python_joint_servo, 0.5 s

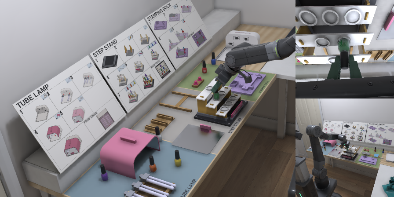R joints 12 13 97 7 35 -13, 534 -148 130, 57 -5 -82, 5 100 -2, 17. Torso joints 283. Base. Camera -8 1401 1063, 43 -75 -50, -89 -43 -12
arm.servo_j([0.201, 0.232, 1.695, 0.116, 0.615, -0.226])
arm.gripper.move(0.017)
torso.move(0.283)
base.move(0.000, 0.000, 0.000)

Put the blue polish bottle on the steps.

arm.servo_j([0.202, 0.195, 1.694, 0.111, 0.653, -0.221])
arm.gripper.move(0.032)
